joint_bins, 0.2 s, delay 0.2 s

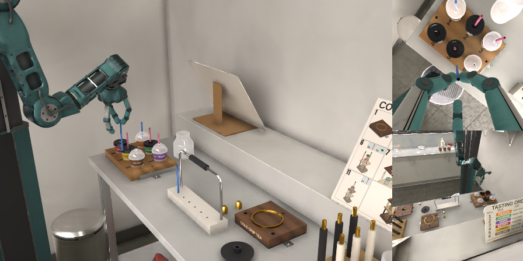R joints -78 6 109 47 -98 100, 65 384 200, -6 23 -97, 97 -20 -11, 35, tips 0 -10 153, 10 6 154, -48 28 152. Torso joints 839. Base. Camera 1189 -642 736, -57 74 -36, 80 60 -3

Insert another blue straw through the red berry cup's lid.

114 146 101 128 135 121 35 128 128 128 128 128 128 128 128 128 128 128 128 128
